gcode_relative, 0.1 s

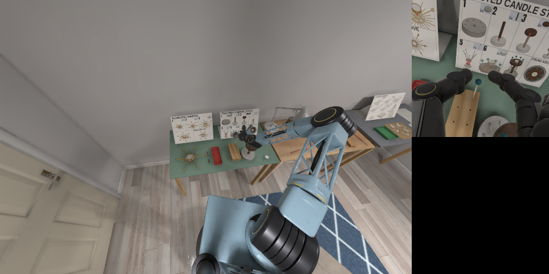R 852 61 1035, 73 34 -59, 47 -88 8, 26, tips 0 -26 175, 30 124 157, 0 23 178, -30 125 157. Base. Camera 13 218 2011, 60 11 -79, 18 -98 0

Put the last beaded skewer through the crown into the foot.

G91 G1 X0.4 Y-0.1 Z-6.5 A0.0 B0.0 C0.0 S25.4
